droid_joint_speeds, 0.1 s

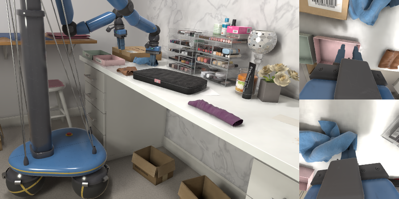R joints -20 49 22 0 -71 -19, 630 -12 765, 1 0 -100, 63 -77 0, 4. L joints -15 3 113 -2 -108 14, 457 123 861, 14 0 -99, -1 -100 0, 27. Torso joints 672. Base. Camera -353 -1533 1126, 51 80 -32, 85 -52 6

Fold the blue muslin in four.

[0.01, 0.22, -0.44, 0.00, 0.19, -0.01, 0.99, 0.00, 0.00, 0.01, 0.00, 0.00, 0.00, 0.71, -0.001, 0.000, 0.000, 0.00]
